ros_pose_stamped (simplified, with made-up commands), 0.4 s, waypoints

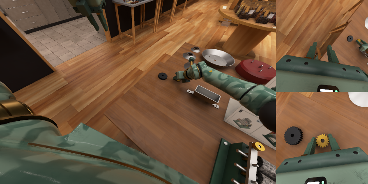R 690 -49 838, 49 28 -82, 48 -88 -1, 42. L 522 372 1148, 34 0 -94, 17 -98 6, 35. Base. Camera 150 29 1319, 53 23 -82, 40 -92 0
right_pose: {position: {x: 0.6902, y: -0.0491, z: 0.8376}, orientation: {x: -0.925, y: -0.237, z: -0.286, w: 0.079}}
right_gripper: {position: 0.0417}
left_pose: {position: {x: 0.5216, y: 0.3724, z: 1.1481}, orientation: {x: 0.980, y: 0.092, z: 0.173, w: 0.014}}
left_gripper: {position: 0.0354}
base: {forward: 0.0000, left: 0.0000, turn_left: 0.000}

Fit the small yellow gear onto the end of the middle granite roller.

right_pose: {position: {x: 0.6903, y: -0.0492, z: 0.8440}, orientation: {x: -0.925, y: -0.237, z: -0.287, w: 0.079}}
right_gripper: {position: 0.0268}
left_pose: {position: {x: 0.5215, y: 0.3727, z: 1.1481}, orientation: {x: 0.980, y: 0.092, z: 0.173, w: 0.014}}
